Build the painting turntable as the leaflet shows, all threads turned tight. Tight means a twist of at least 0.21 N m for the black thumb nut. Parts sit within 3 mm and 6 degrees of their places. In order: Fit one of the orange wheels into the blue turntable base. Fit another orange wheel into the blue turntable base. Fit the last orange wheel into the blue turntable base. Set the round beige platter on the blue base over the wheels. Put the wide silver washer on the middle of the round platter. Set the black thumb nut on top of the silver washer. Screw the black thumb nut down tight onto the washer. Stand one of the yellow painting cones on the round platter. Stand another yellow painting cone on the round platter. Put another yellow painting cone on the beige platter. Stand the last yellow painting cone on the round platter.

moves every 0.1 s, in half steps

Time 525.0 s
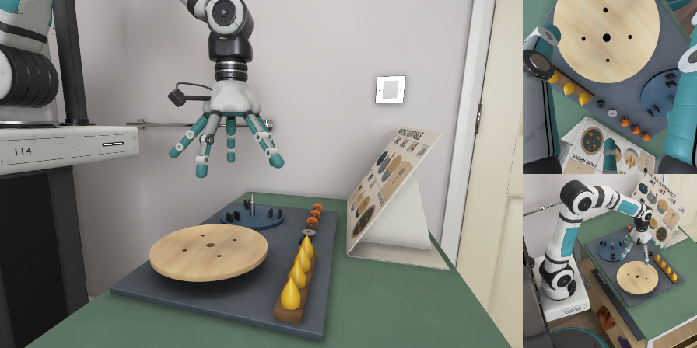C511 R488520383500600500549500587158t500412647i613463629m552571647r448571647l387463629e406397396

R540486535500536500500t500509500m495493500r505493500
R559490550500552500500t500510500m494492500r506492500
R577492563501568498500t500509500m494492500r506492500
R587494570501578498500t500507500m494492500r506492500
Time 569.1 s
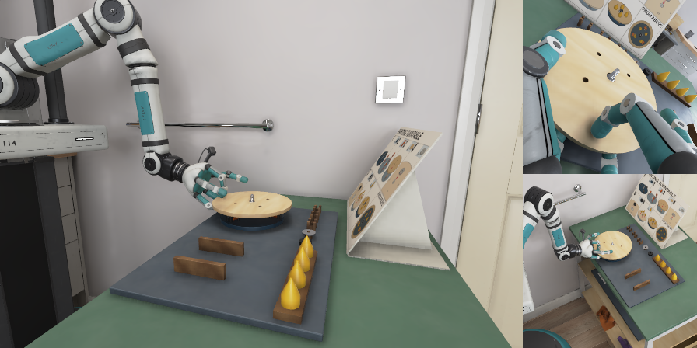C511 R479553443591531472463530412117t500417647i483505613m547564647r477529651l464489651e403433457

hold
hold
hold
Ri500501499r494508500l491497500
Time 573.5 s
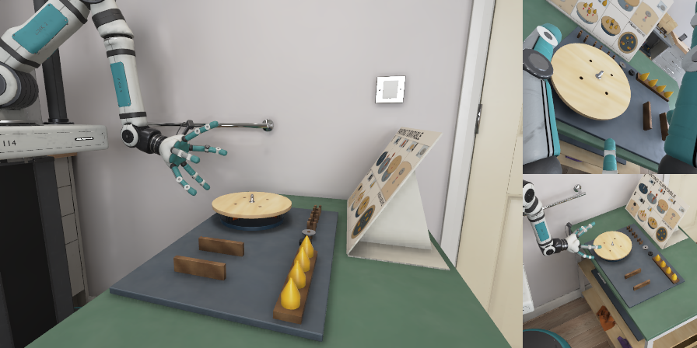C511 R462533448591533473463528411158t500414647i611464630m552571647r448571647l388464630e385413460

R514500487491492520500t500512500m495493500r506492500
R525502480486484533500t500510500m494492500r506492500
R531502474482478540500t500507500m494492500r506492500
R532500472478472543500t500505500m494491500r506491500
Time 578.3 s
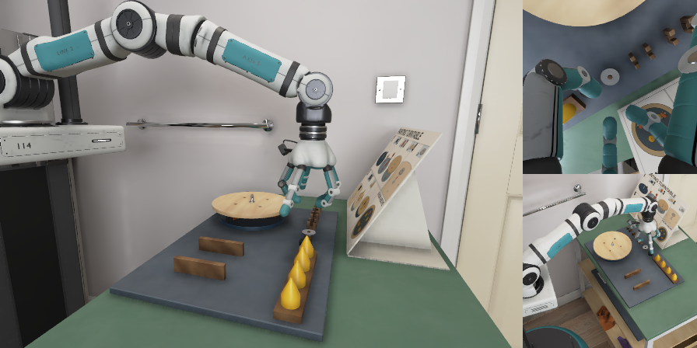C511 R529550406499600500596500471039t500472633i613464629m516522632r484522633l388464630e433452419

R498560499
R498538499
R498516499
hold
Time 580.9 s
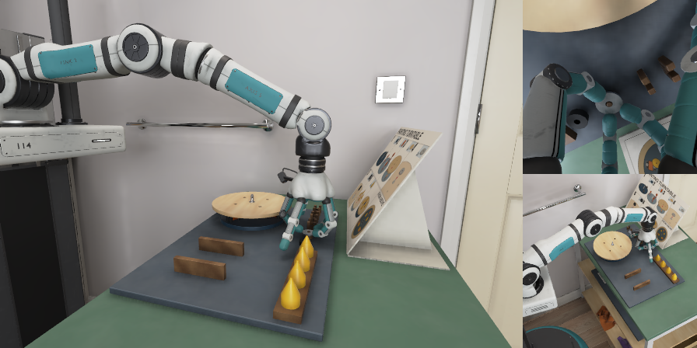C511 R529566406500600500596500471026t500479633i610465632m512516633r488517632l389464631e436463418

R496486500i494502505r501499499
R498472499i494502505l503501503
R497460501i494502504l504501503
R490442506500494500500
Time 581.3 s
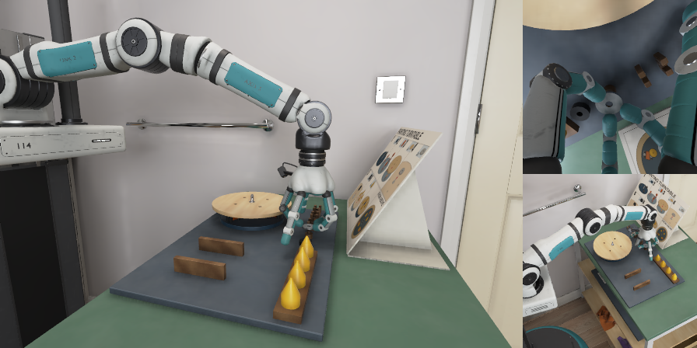C511 R529561406500600500596500471026t500479633i603467638m512516633r487517632l395466636e435460418

R477424517500486500500
R460424534500474500500i499500501l502501501
R440440553500460500500
R425464567500448500500i499500501l503501502
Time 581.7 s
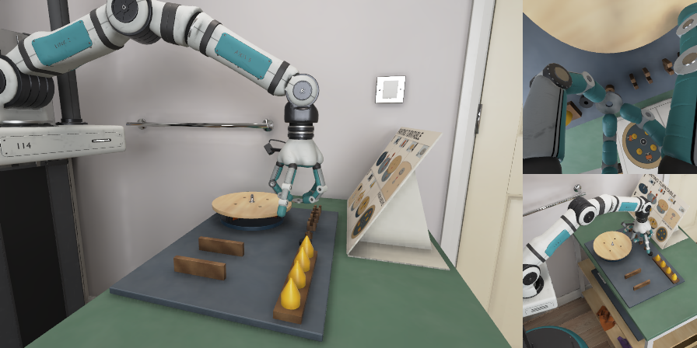C511 R521547413500600500600500490026t500479633i600468639m512516633r487517632l398467638e429441422

R416484574500442500500i498500501m498498498l503501502
R413496575500440500500t500503498i497501501m498497498r502498499l504501503
R414498573502442501500i497501502l505501503
R424502565501448503500i496501502l504501502
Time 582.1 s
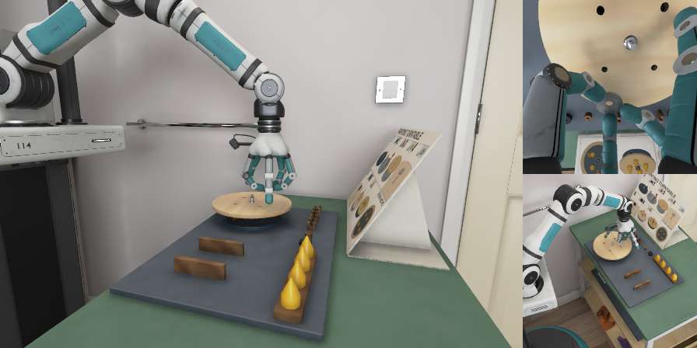C511 R503545429501600500594499534026t500479633i597468641m512516632r488517632l402468641e419424429

R440506553499458502500
R458512538500472500500l502501501
R475516520502484501500r501498499
R488514505i502500499l499500499
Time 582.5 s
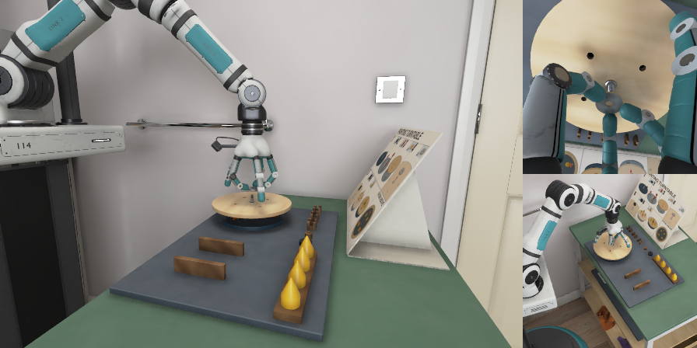C511 R494548438500600500584500554026t500479633i594469642m512516632r488517633l406469642e415420434

R496506500i503499498l497499498
Ri504499498l496499498
Rt500502499
hold
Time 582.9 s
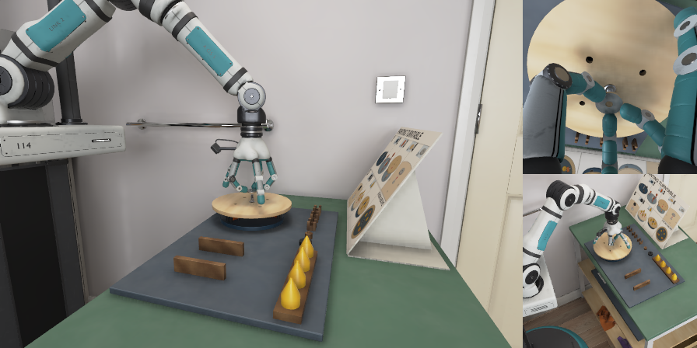C511 R494549438500600500584500555026t500479633i598468640m512516632r487517633l402468640e416421434

R500502500
R499510502i501500499r501499499l499500499
R499512502
R498510499
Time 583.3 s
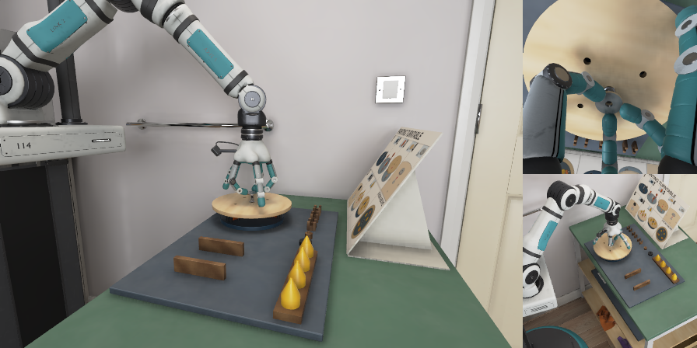C511 R494551439500600500584500555025t500478633i599468640m512516632r487517633l401468640e417422434

R498508499
hold
hold
hold
R497500498i501500500m499498499l499499500
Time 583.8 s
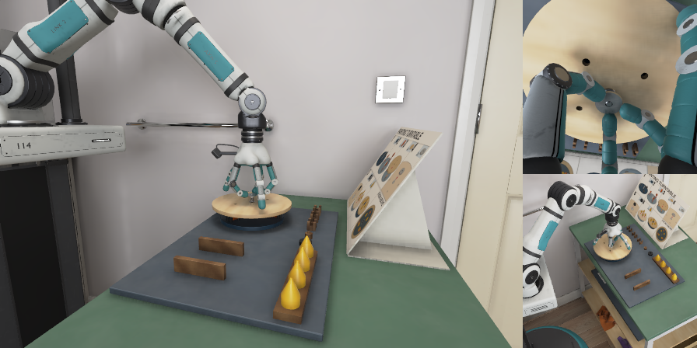C511 R494553439500600500584500555025t500478633i599468639m512516632r487517633l401468639e417423434

R498506499l499499499
R497508501i501499499l499499499
R497508501i502499499l498499499
R497506498i503499498m499499499l497499498
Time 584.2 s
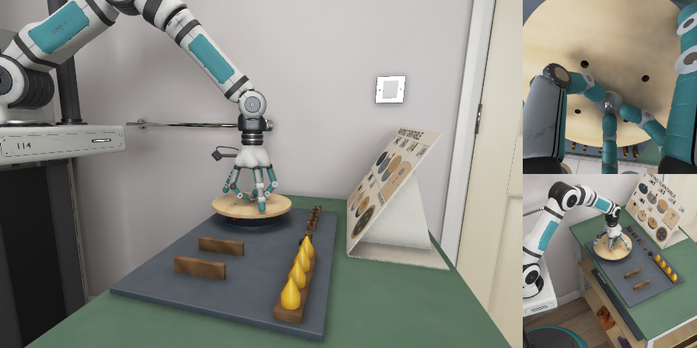C511 R494555439500600500584500555026t500478633i601467638m512516633r487517633l399467638e418424434

R497504498t500501499i503499498l497499498
R498504499i502499498r501500500
Ri502499498l498499498
R498500499i502499498r500499500l498500498
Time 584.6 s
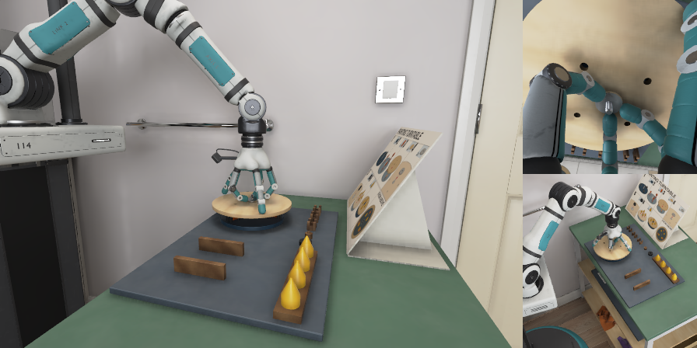C511 R494556439500600500584500555026t500478633i604466636m512516632r488517633l396466636e419424434

Rr500499500l498500498
Ri502500499
Rl498499499
Rm500499500
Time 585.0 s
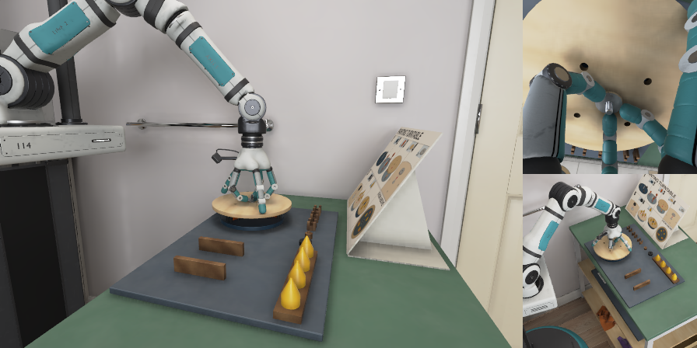C511 R494556439500600500584500555026t500478633i607466634m512516632r487517633l394466634e419424434

Ri499500500l501500500
Rt500499500i499500501m500501500r500501500l502501501
Rm500501500r499501500
Rt500498500m501501500
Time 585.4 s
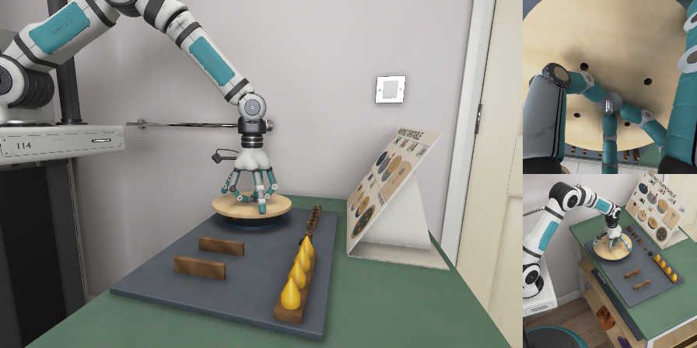C511 R494556439500600500584500555027t500478633i606465635m512517633r487517633l395466635e419424434

Rt500496500i502499498m503504500r497504500l497499498
Rt500494500i504498496m504506500r496505500l495498497
Rt500496500i505498495l495498496
Ri505499496r499502500l496499497
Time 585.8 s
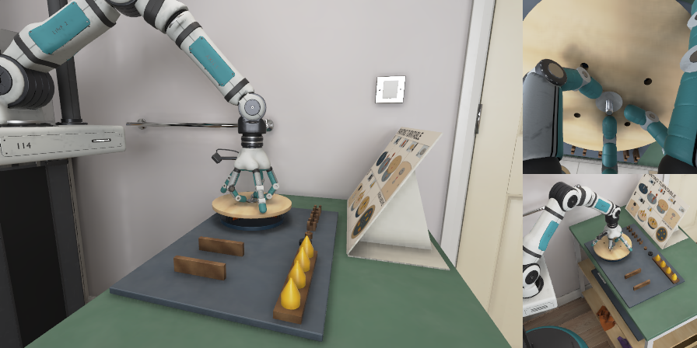C511 R494556439500600500584500555038t500472633i609464632m515522633r484522633l389464631e419424434

Rm501501500
Rl496499496
R497490501l498499498
R497478501
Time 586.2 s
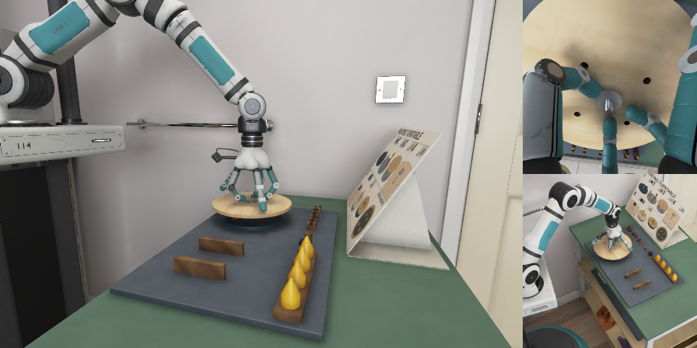C511 R494555439500600500584500555039t500472633i613464629m516523633r484522633l388464630e419424434

R498464499l498499498
R498456499l499500499
R497460498
R498472499
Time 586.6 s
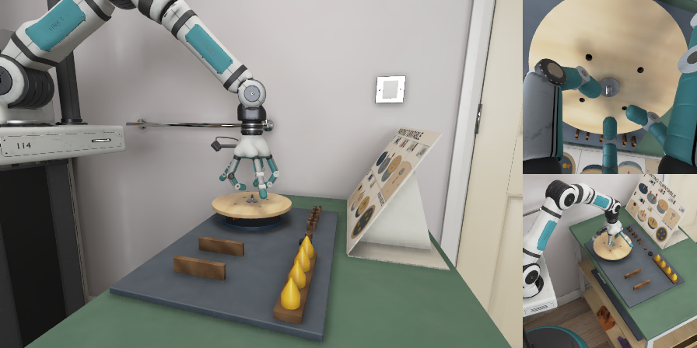C511 R494547439500600500584500555039t500472633i613464629m516523633r484522633l387464629e415420434

R498486499
hold
R498496499
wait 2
Rt500493506i496501503m505506506r495506505l504501503
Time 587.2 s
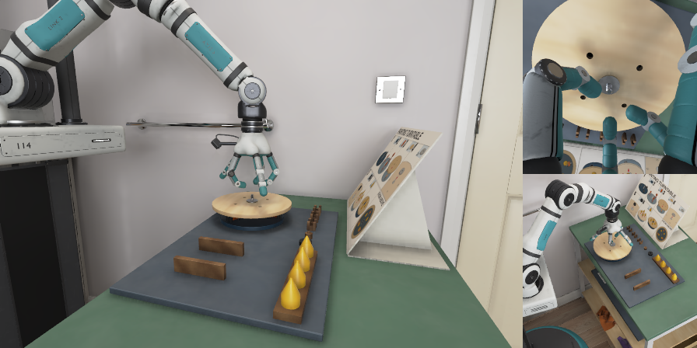C511 R494546439500600500584500555040t500472633i612464630m516523633r484523633l387464629e415419434

Rt500475514i488504509m516521514r484521514l512504509
Rt500453515i480506514m526536515r474536515l521506514
Rt500453508i478507513m530541507r470541507l522507513
Rt500466500m520528501r480528501l516505509
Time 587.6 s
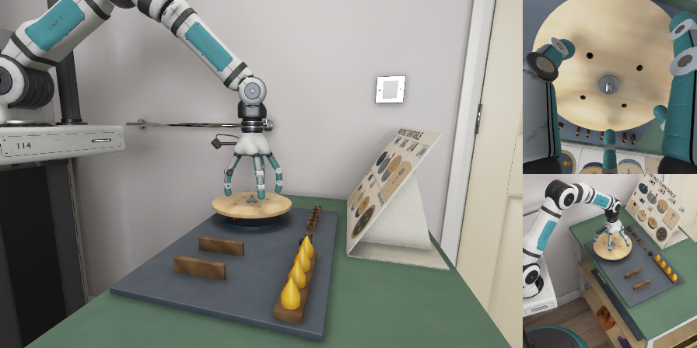C511 R494546439500600500584500555139t500422649i591471644m546563649r454563649l409470644e415419434

Rt500482497m512516497r489516497
hold
Rt500497499m502503499
R498496499500498500500t500504499i498501500m499500499r500500499l502501500
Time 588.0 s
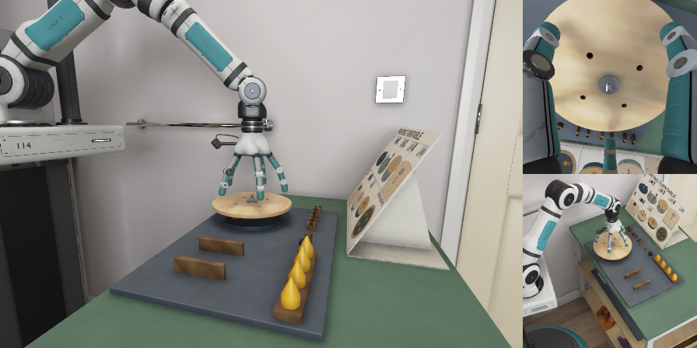C511 R494546439500600500584500555158t500410647i586472646m553572647r448572647l414472647e415419434

R503492490500492500500t500509500i495502500m497496500r502497500l505502500
R512486479500482500500t500511500i492502500m495494500r504494500l508503500
R523486460500466500500t500510500i491503500m495492500r506492500l509503500
R536488442500450500500t500507500i490503500m494492500r506491500l509503500
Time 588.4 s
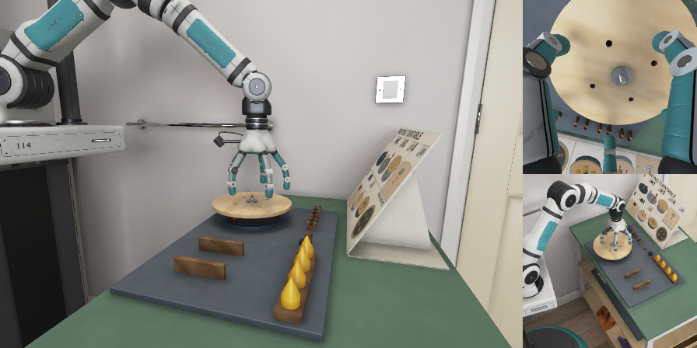C511 R498544433500600500572500570140t500424647i576475647m547564647r454564647l425476647e415420432

R548492428500436500500t500505500i490503500m494492500r506492500l510503500
R556494419501426498500t500504500i490503500m494492500r506492500l510503500
R557496413501422498500t500505500i490503500m494491500r506491500l510503500
R557498413498422499500t500506500i489504500m494491500r506491500l510503500
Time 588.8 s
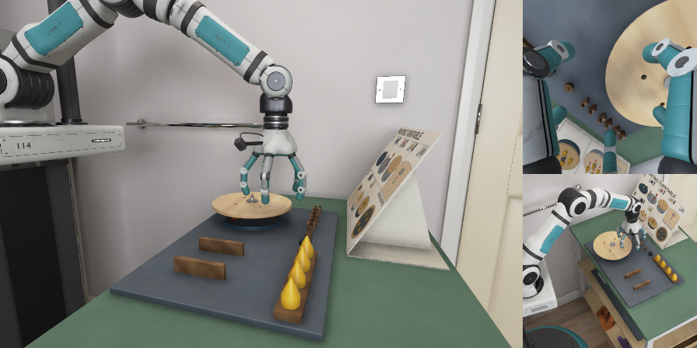C511 R510543415499600501525499597119t500430647i563479647m539554647r461554647l437479647e421428424

R557502413498422499500t500507500i489504500m494491500r506491500l510503500
R556504414499424497500t500507500i489504500m493491500r506491500l511503500
R550510425501432498500t500508500i489503500m493491500r507491500l511504500
R540514438500442500500t500508500i489503500m493491500r507491500l511504500
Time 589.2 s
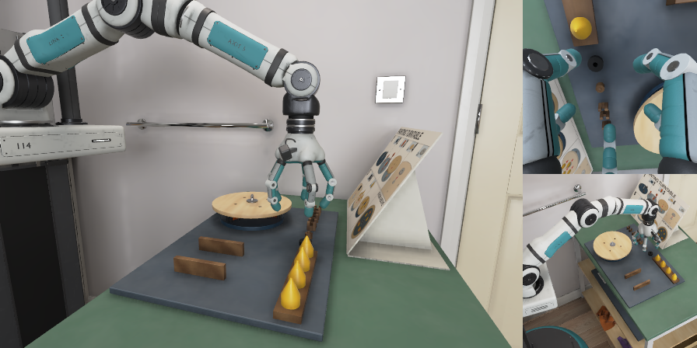C511 R522545398499600501472499596095t500439647i550484647m531543647r468543647l449484647e428442415

R526520459498462499500t500508500i489503500m493491500r507491500l511504500
R513522477499480497500t500509500i489504500m493491500r507491500l511503500
R502518492499492497500t500510500i489504500m493491500r507491500l511503500
R499512497t500510500i489504500m493490500r507490500l511504500
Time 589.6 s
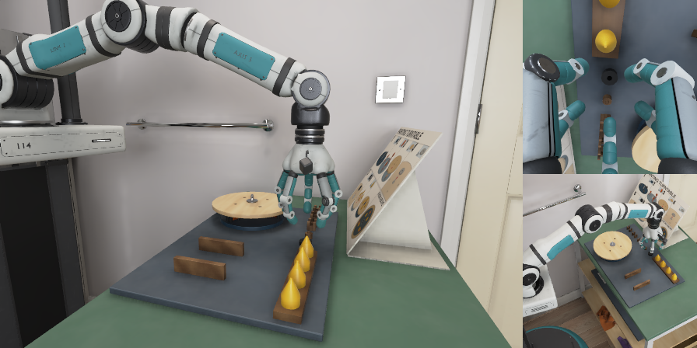C511 R525550393500600500459500591069t500451647i537488647m523532647r477532647l462488647e431450413

R498508499t500510500i489504500m493490500r507490500l511504500
R498508499t500511499i489503499m493490499r507490499l511504499
R497510501t500511499i494502499m496495499r504495499l506502499
R497510501t500511500i496501500m497496500r503496500l505501500
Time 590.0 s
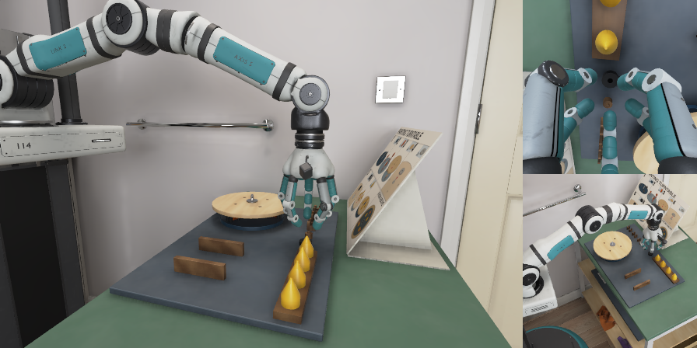C511 R525552393500600500459500591045t500465646i526491646m516523647r484523647l473491647e432452413

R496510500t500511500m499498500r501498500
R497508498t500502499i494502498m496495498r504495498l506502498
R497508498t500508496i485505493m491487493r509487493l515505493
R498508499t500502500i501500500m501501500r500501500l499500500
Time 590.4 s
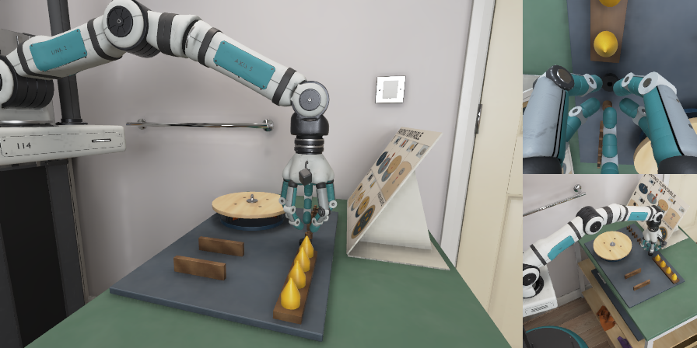C511 R525555393500600500459500591025t500474644i517494643m510514643r489514643l483494643e432453412

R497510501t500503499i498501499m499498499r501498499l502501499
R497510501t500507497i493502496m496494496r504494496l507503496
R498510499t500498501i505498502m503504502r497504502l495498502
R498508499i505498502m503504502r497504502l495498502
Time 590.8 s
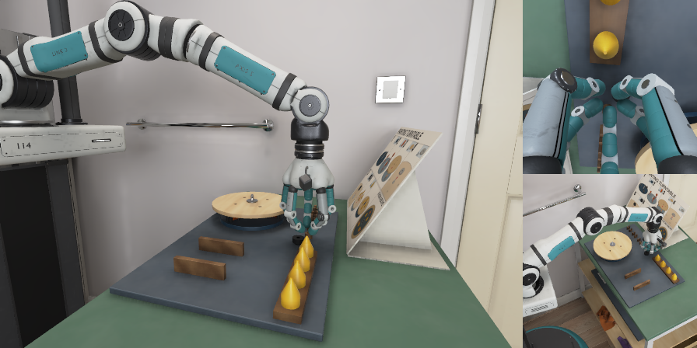C511 R525557393500600500459500591026t500476644i518494644m511516644r489515644l482494644e432455412

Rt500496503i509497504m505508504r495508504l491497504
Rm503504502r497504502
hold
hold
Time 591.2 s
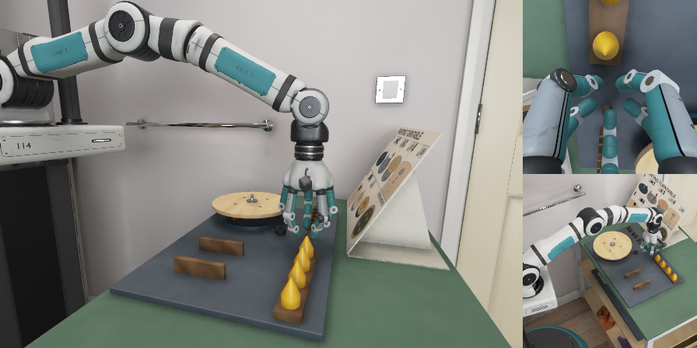C511 R525558393500600500459500591036t500473646i524492646m515521646r485521647l476492646e433455412

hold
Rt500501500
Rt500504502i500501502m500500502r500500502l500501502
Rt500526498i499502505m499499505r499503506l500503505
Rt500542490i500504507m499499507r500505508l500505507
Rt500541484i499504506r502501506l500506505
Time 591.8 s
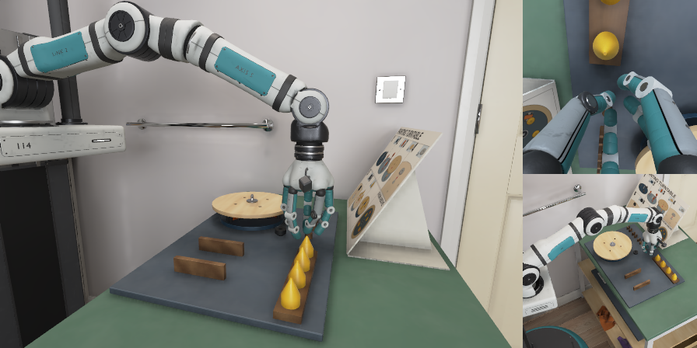C511 R525558393500600500459500591026t500506643i526494653m516522653r483526654l473495653e433455412

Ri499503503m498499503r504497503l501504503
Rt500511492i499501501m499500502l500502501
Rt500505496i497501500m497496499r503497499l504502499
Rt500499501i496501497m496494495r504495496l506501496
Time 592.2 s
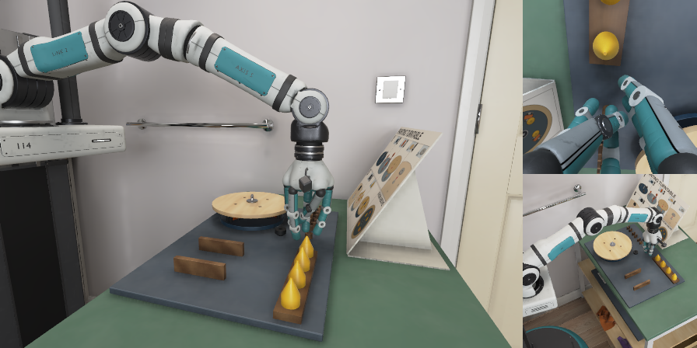C511 R525558393500600500459500591031t500524631i525496655m513519654r488521655l475499654e433455412

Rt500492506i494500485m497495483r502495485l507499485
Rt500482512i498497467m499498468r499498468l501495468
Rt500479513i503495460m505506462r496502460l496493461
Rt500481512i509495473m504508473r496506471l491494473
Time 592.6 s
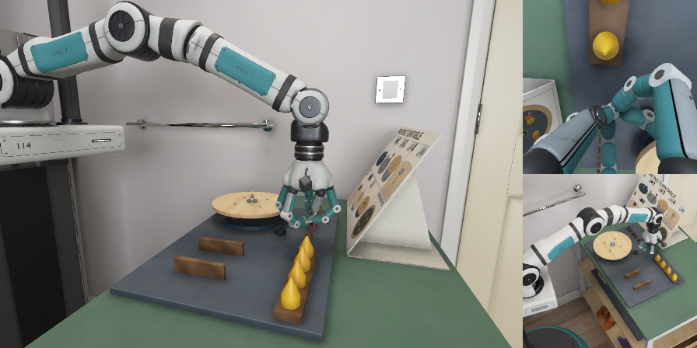C511 R525558393500600500459500591016t500508642i518494617m513516618r487516619l481495617e433455412

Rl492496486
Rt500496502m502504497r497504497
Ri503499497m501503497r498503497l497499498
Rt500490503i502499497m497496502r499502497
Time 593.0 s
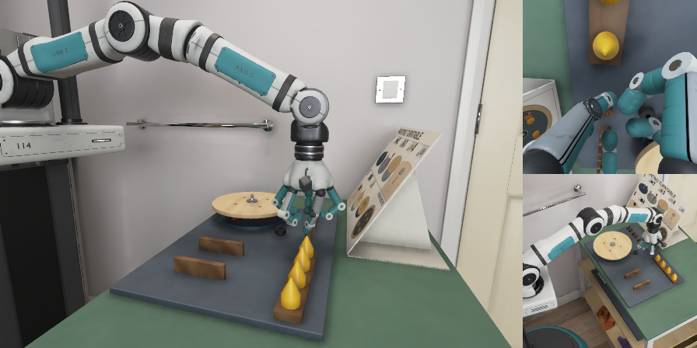C511 R525558393500600500459500591019t500500647i525492610m515521610r484521610l475492609e433455412

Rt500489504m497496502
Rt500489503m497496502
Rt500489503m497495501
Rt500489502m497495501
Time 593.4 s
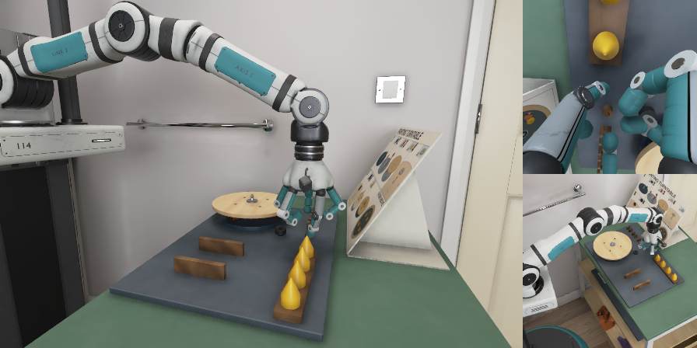C511 R525558393500600500459500591025t500484651i526491609m511515613r484522609l474492609e433455412

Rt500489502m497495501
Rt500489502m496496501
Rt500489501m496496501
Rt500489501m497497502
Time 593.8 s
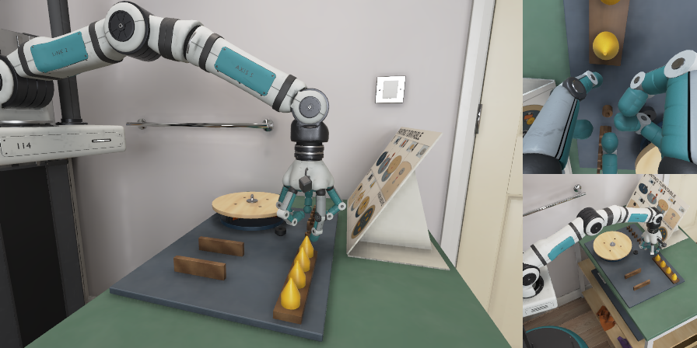C511 R525558393500600500459500591030t500470653i526491609m507510615r484522609l474492609e433455412

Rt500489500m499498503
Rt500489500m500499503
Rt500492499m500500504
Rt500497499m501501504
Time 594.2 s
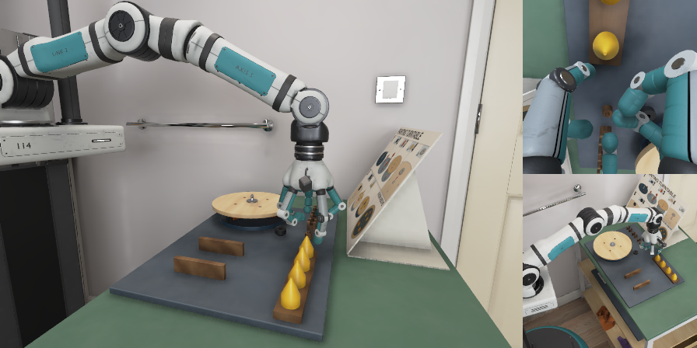C511 R525558393500600500459500591037t500458653i526491609m507509620r484522609l474492609e433455412

R496498500500502500500t500502498m501501504
R495490501503512499500t500504498m501501504
R491482504507526500500t500505498m501501504
R487480506511550501500t500505498m501501504
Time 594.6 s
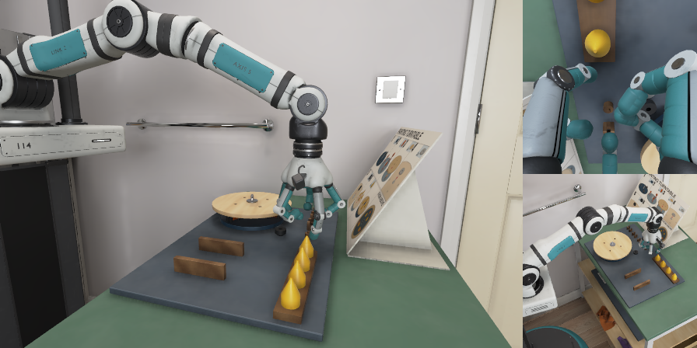C511 R524556394500600503472497596035t500463650i526491609m508511625r484522609l474492609e432453412

R483484509514568503500t500505498m501501504
R482490511516576504500t500504497m501501504
R482494511517576507500t500504497m501502504
R481494512517576510500t500504497m501502504
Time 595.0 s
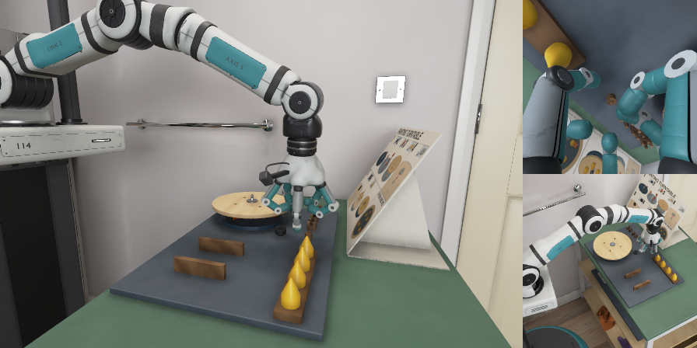C511 R521554397501599514528486595033t500469647i526491609m509513630r484522609l474492609e430449410

R481496512518576513500t500505497m501502504
R482496511517576514500t500503498m501502504
R482498511518576517500m502502504
R481498512518574517500m502502504
